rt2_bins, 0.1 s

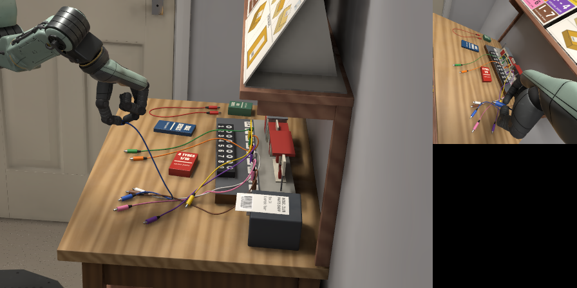R 394 -264 200, 6 -12 -99, 88 48 -1, 0, tips 22 42 129, 25 65 131, 8 54 76, -14 51 68. Camera 402 -1720 866, 12 89 -44, 99 -11 5

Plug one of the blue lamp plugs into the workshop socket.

0 133 135 149 125 127 126 255 128 128 128 128 128 128 128 128 128 128 128 128
